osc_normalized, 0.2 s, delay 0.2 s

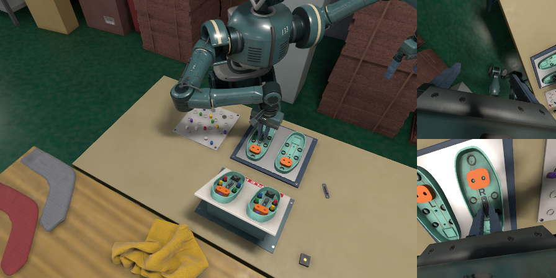R 419 -131 47, 0 0 -100, -73 -69 0, 13. L 471 342 271, -1 -1 -100, 0 -100 1, 110. Base. Camera 1048 -539 897, -61 18 -77, 29 96 -1

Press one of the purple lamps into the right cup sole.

[-0.001, -0.003, 0.144, 0.000, 0.000, 0.000, 0.77, 0.000, 0.000, 0.000, 0.000, 0.000, 0.000, -1.00, 0.000, 0.000, 0.000]
